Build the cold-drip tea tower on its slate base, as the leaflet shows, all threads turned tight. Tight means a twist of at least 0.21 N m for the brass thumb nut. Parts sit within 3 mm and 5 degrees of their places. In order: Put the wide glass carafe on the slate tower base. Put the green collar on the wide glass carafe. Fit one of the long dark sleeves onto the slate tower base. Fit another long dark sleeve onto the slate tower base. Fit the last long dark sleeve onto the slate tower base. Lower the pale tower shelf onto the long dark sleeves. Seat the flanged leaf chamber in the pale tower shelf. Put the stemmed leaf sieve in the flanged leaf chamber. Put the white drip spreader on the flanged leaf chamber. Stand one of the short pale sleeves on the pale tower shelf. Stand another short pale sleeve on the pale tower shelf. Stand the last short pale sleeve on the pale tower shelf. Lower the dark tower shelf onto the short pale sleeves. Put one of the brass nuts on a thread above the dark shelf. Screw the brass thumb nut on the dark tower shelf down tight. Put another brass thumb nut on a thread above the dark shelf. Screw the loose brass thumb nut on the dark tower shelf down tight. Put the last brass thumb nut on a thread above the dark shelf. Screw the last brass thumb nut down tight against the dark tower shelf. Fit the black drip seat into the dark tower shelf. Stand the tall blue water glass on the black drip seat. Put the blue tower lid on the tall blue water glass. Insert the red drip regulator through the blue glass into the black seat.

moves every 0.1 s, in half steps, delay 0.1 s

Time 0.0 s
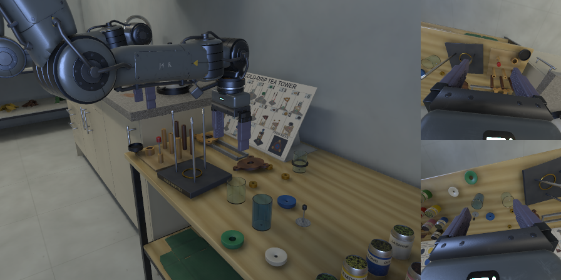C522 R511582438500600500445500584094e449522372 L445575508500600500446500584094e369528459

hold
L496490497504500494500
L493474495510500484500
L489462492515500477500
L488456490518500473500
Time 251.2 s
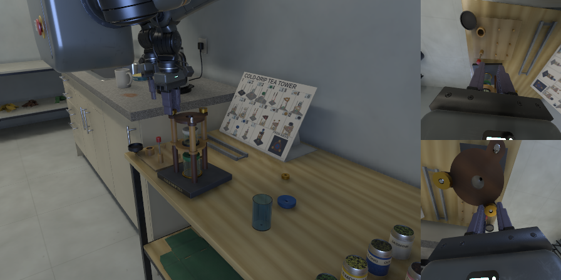C522 R468580500500600500428500430027e526481467 L450581548508598485588500547029e391486601

R501498502500594500500
R501498502500576500510
R500498500500544500507
R500498500500516500500
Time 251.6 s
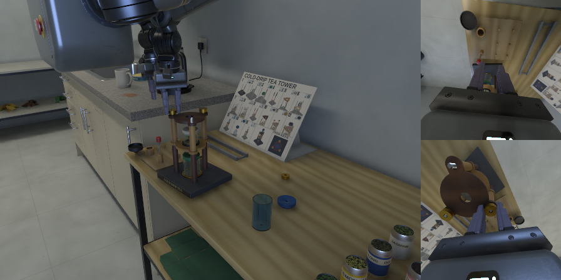C522 R468580500500600500401500483027e526482467 L450581548508598485588500547029e391486601

hold
hold
hold
hold
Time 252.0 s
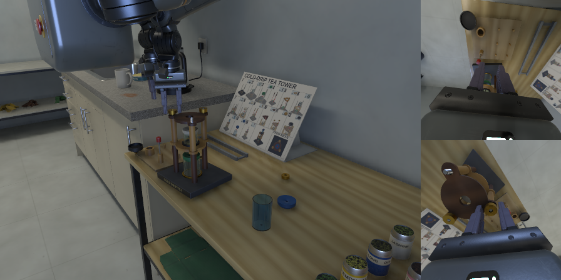C522 R468580500500600500400500490034e527482467 L450581548508598485588500547029e391486601

hold
R500500500500454500500e496486502
R500500500500408500500
R500500500500392500500
R500500500500390500500e492472502
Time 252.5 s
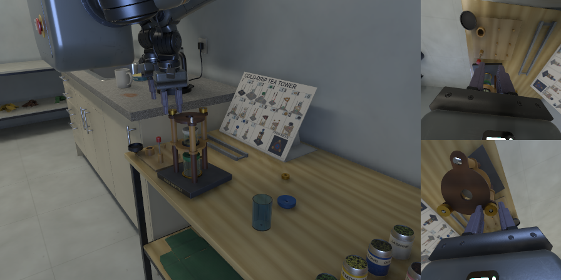C522 R468580500500600500415500448034e525479467 L450581548508598485588500547029e391485601

R500500500500390500500
R500500500500390500500
R500498500500390500500
R500500500500390500500e487474504
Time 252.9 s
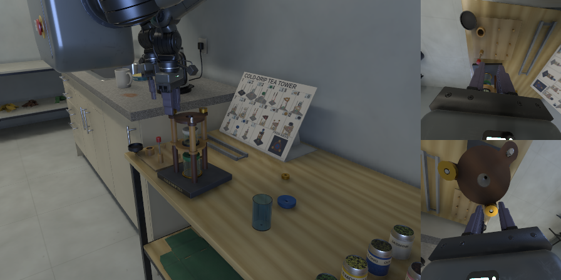C522 R468580500500600500482500402034e523474468 L450581548508598485588500547029e391486601

R500500500500392500500
R500500500500392500500
R500500500500390500500e487474504
R500500500500390500500
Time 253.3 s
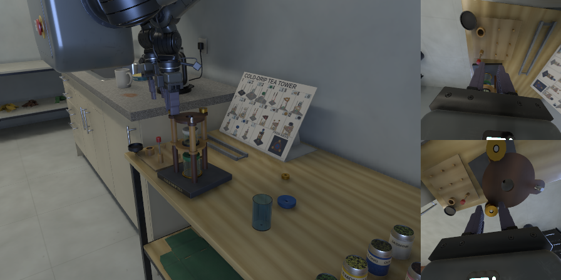C522 R468580500500600500551500414034e521470469 L450581548508598485588500547029e391486601

R500500500500390500500
R500500500500390500500e484476503
R500500500500390500500
R500498500500390500500e481472502
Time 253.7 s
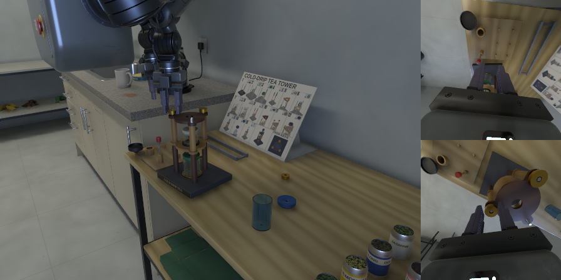C522 R468580500500600500600500492034e517463470 L450581548508598485588500547029e391486601

R500498500500390500500
R500500500500392500500
R500500500498390501500e479476503
R500500500498390501500
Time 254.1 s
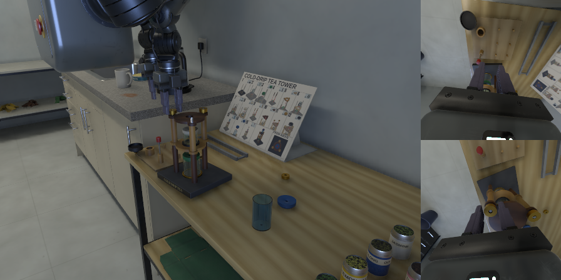C522 R468580500500600500573500568034e512458471 L450581548508598485588500547029e391486601

R500500500501390502500
R500500500501390502500e496494500
R500500500500392500500
R501500502500392500500e492494502
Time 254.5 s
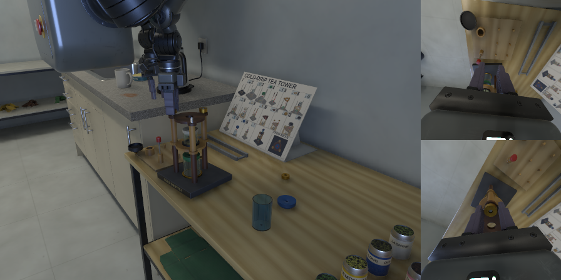C522 R468580500500600500508500600034e510455471 L450581548508598485588500547029e391486601

R500500500500390500500e504504498
R500500500500392500500
R500500500500406500500
R500500500500424500489
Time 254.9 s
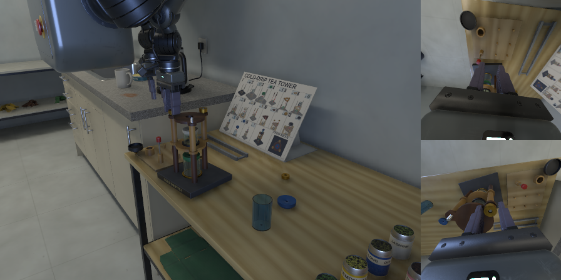C522 R468580500500600500432500574034e509455471 L450581548508598485588500547029e391486601

R500500500500456500500
R500500500500484500500
R500500500
hold
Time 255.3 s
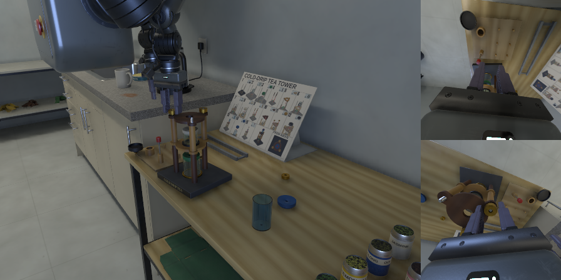C522 R468580500500600500410500544028e507453472 L450581548508598485588500547029e391486601

hold
hold
R500500500500500500495
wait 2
R500500500500546500500
R500500500500594500500
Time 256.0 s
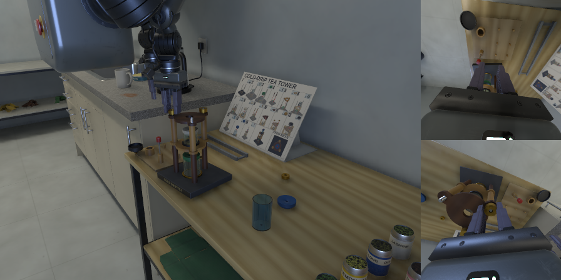C522 R468580500500600500417500556027e508453471 L450581548508598485588500547029e391486601

R500500500500608500500
R498500501500610500500
R498500501500610500500
R498500501500610500500e519522498
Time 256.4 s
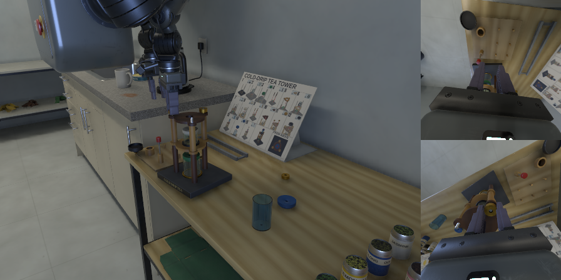C522 R468580500500600500486500599027e514459470 L451581548508598485588500547029e391486601

R498500501500610500500
R499498503500610500500
R499498503501610502500e517522494
R499498503503608501500
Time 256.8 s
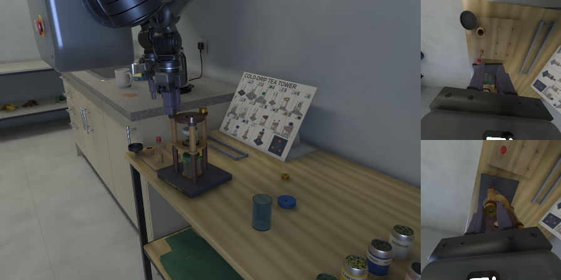C522 R468580500500600499564500576027e518464469 L450581548508598485588500547029e391486601

R499498503502608499500
R499498503500610500500
R500498504500610500500
R500498504500610500500e512520497
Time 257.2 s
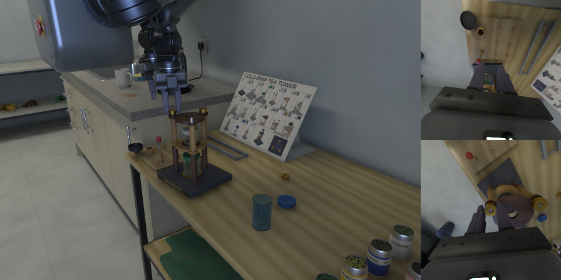C522 R468580499500600499599500514027e520469469 L450581548508598485588500547029e391486601

R500498504502610499500
R500498504502610499500
R502498504502610499500
R502498504500610500500e509518496
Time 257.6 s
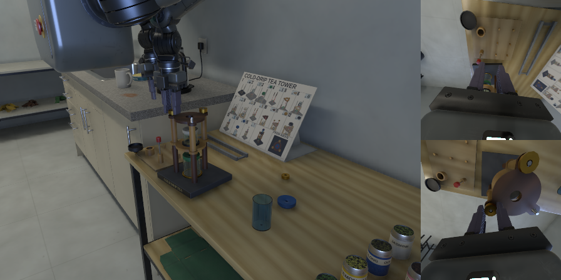C522 R468580499500600500577500436027e523474468 L450581548508598485588500547029e391486601

R502498504500610500500
R502498504502610499500
R502498504502610499500
R502498504500610500500e507516497
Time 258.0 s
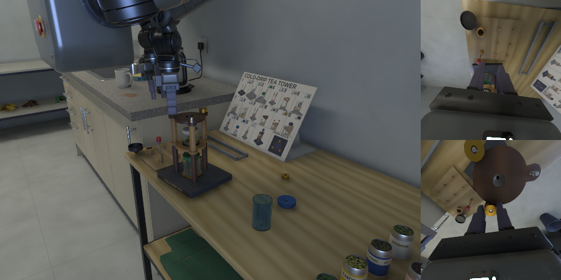C522 R468580500500600500494500400027e526481467 L450581548508598485588500547029e391486601

R501498502500610500500e498498501
R501498502500610500500e496488502
R501498502500610500500
R501498502500608500500
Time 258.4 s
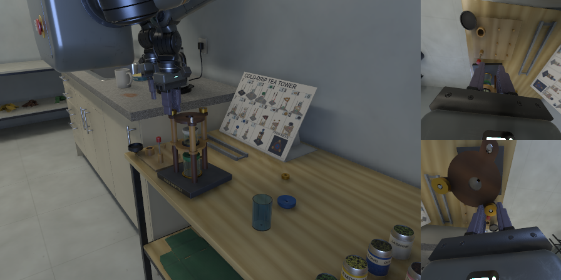C522 R468580500500600500422500438027e526481467 L450581548508598485588500547029e391485601

R501498502500594500500e504510498
R501498502500574500510e493482503
R500498500500544500507
R500498500500516500500e499486498
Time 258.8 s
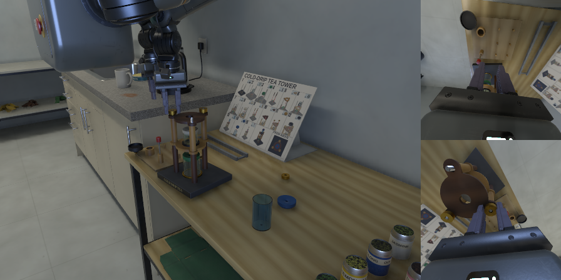C522 R468580500500600500401500489027e526481467 L450581548508598485588500547029e391485601

hold
hold
R500500500500500500500
hold
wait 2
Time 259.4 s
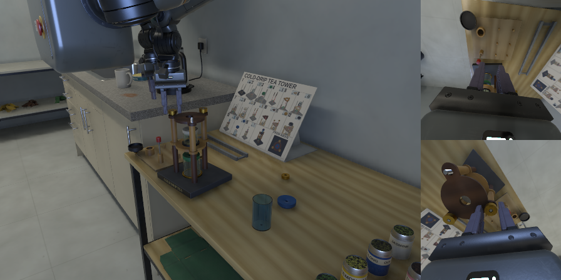C522 R468580500500600500400500490034e526480467 L450581548508598485588500547029e391486600

R500500500500454500500
R500500500500408500500
R500500500500392500500e491476504
R500500500500390500500
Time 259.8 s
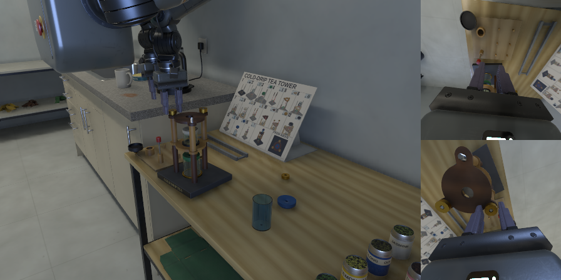C522 R468580500500600500420500440034e525477468 L450581548508598485588500547029e391486601

R500498500500390500500
R500500500500390500500e487474504
R500500500500390500500
R500500500500390500500
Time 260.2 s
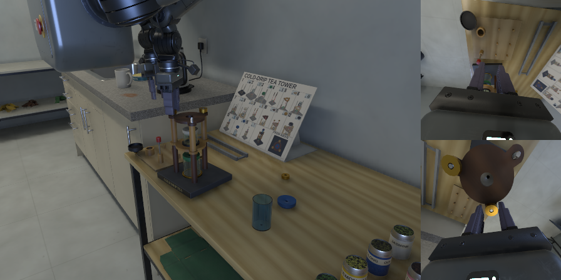C522 R468580500500600500492500400034e522471468 L450581548508598485588500547029e391486601

R500500500500390500500e486472503
R500500500500390500500
R500500500500390500500
R500498500500390500500
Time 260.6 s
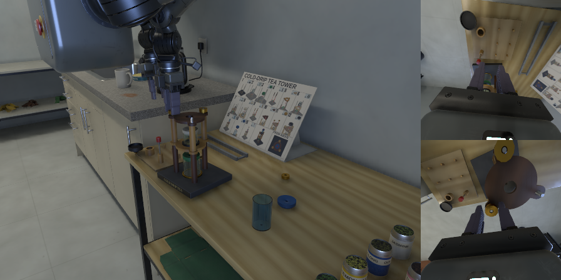C522 R468580500500600500561500420034e519467469 L450581548508598485588500547029e391486601

R500500500500390500500e482472504
R500500500500392500500
R500500500500392500500
R501500497500390500500e481474502
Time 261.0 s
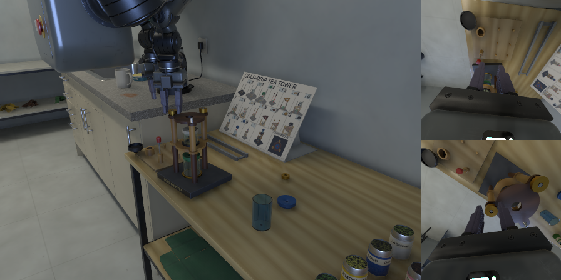C522 R468580500500600500600500502034e515461470 L450581548508598485588500547029e391486601

R500500500500390500500
R500500500500390500500
R500500500500392500500e478478504
R500498500500390500500e489486501
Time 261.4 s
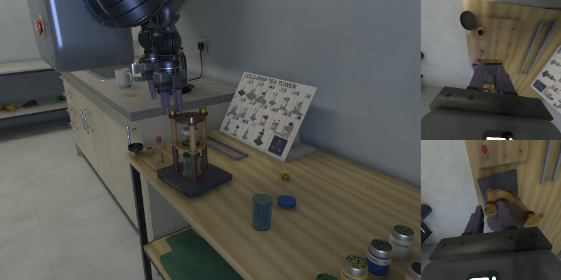C522 R468580500501600500573500568034e511457471 L450581548508598485588500547029e391486601

R500500500498390501500e500500500
R501500502498392501500
R501500502501392502500e501498497
R500500500501390502500e501498497
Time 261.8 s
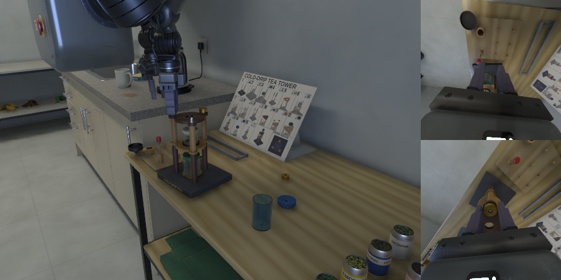C522 R468580500500600500488500599034e509455471 L450581548508598485588500547029e391486601

R499500498500390500500
R500500500500392500500
R500500500500406500500
R500500500500424500489
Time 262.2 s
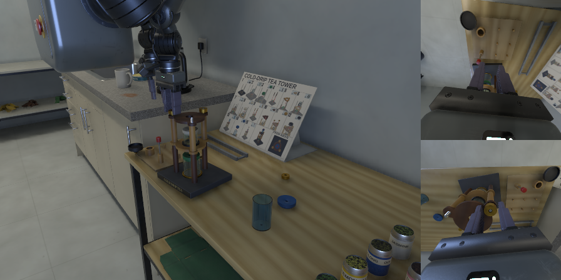C522 R468580500500600500426500567034e507452472 L450581548508598485588500547029e391486601

R500500500500456500500
R500500500500484500500
R500500500
hold
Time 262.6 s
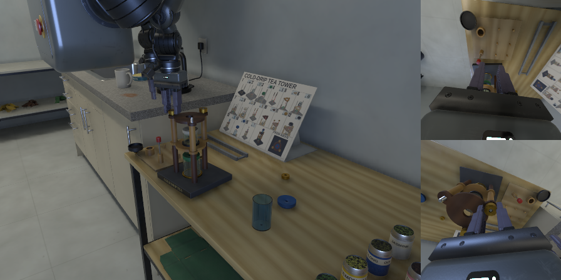C522 R468580500500600500410500544027e504451472 L450581548508598485588500547029e391486601

hold
R500500500500500500495
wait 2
R500500500500546500500
R500500500500594500500
R500500500500610500500
R498500501500610500500e521520497
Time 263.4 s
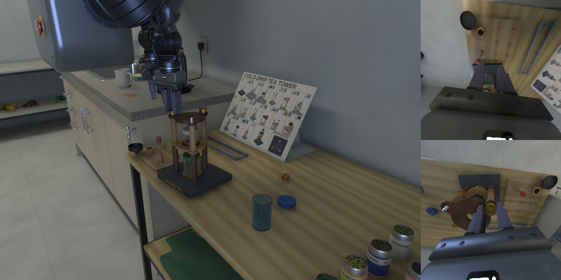C522 R468580500500600500439500579027e509454471 L450581548508598485588500547029e391486601

R498500501500610500500
R498500501500610500500
R498500501500610500500
R499500503500608500500e521522497
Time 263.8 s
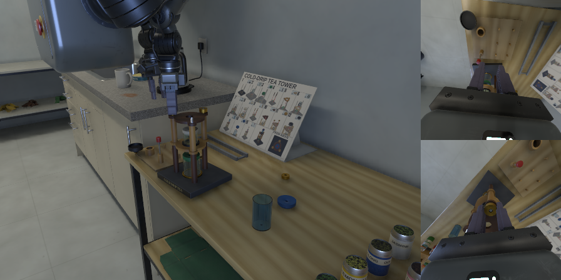C522 R468580500501600500518500598027e514459470 L450581548508598485588500547029e391486601

R499500503501608502500
R499498503503610501500
R499498503500610500500e516522497
R499498503500610500500
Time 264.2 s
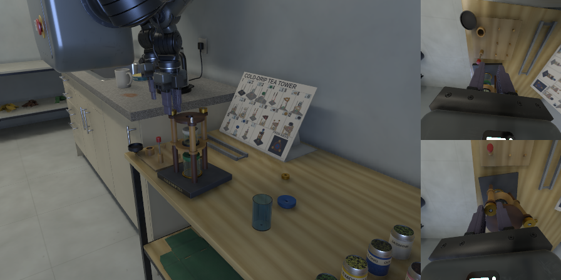C522 R468580499500600500579500562027e517463469 L450581548508598485588500547029e391486601

R500498504502610499500
R500498504502610499500
R500498504500610500500e512520497
R500498504500610500500
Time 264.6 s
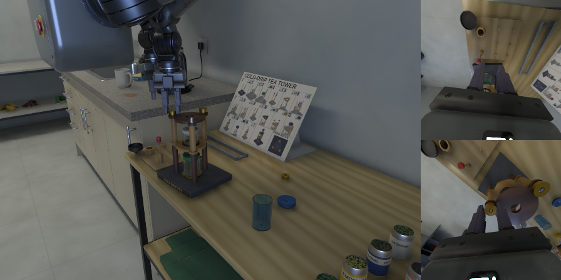C522 R468580499500600500596500473027e521470469 L450581548508598485588500547029e391486601

R502498504502610499500
R502498504502610499500
R502498504500610500500e511520495
R502500504500610500500
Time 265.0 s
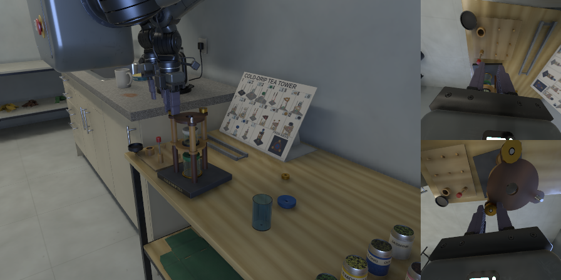C522 R468580500500600500544500410027e524475468 L450581548508598485588500547029e391486601

R501498502499610498500
R501498502499610498500e508518498
R501500502500610500500
R501500502502610499500
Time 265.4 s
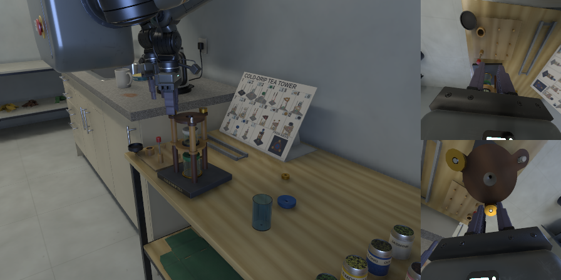C522 R468580500500600499463500407027e526480467 L450581548508598485588500547029e391486601

R501500502502610499500e500500500
R501500502500606500500e496484502
R501498502500594500500
R501498502500576500510
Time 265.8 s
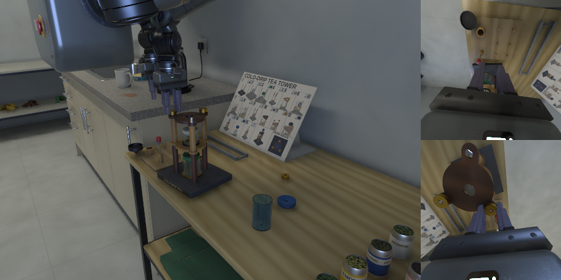C522 R468580500500600500407500463027e526481467 L450581548508598485588500547029e391485601

R501498502500544500507
R501498502500516500500
R500500500
hold
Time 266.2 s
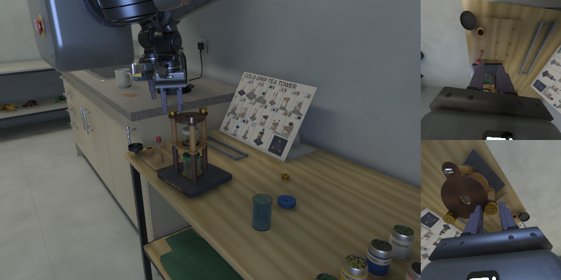C522 R468580500500600500400500490034e527482467 L450581548508598485588500547029e391485601

hold
hold
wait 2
R500500500500456500500e495488503
R500500500500412500500
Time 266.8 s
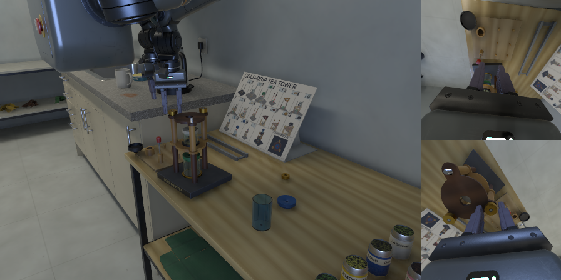C522 R468580500500600500401500486034e526481467 L450581548508598485588500547029e391486601

R500500500500396500500e491474504
R500500500500394500500
R500500500500396500500
R500500500500396500500
